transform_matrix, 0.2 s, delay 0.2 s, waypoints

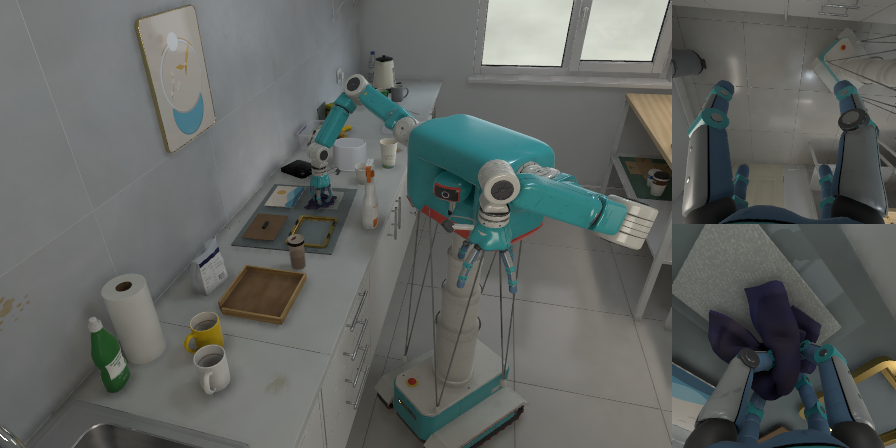R 251 -574 887, 0 0 -100, 70 72 0, 9, tips 0 -9 122, 15 0 121, 0 14 124, -13 0 122. L 399 417 1206, 0 0 -100, 0 -100 0, 126, tips 0 73 123, 73 0 123, 0 -73 123, -73 0 123. Base. Camera 1083 966 1852, -43 -74 -53, -85 53 -5
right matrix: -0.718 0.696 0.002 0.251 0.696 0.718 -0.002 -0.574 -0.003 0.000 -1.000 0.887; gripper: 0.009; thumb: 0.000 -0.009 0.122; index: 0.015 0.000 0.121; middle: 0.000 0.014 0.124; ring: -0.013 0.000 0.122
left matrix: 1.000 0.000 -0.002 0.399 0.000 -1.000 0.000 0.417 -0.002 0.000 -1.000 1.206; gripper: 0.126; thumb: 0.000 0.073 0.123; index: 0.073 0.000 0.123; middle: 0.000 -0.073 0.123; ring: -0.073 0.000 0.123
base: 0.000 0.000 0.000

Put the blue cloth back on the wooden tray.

right matrix: -0.715 0.699 0.003 0.251 0.699 0.715 -0.002 -0.574 -0.003 0.001 -1.000 0.967; gripper: 0.000; thumb: 0.000 0.012 0.108; index: -0.011 0.000 0.103; middle: 0.000 -0.019 0.100; ring: 0.016 0.000 0.101
left matrix: 1.000 0.000 -0.001 0.399 0.000 -1.000 0.000 0.416 -0.001 0.000 -1.000 1.205
